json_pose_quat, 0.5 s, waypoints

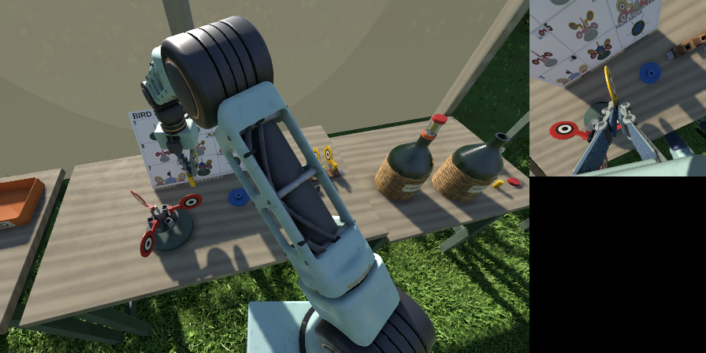R 498 368 197, 3 0 -100, -1 -100 0, 5. Base. Camera -4 135 772, 63 0 -77, -1 -100 0
{"arm": {"position": [0.498, 0.368, 0.197], "rotation": [0.002, -1.000, 0.007, -0.015], "gripper": 0.005}, "base": [0.000, 0.000, 0.000]}

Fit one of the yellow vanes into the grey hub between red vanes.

{"arm": {"position": [0.446, 0.456, 0.177], "rotation": [0.007, -0.999, 0.039, -0.018], "gripper": 0.000}}
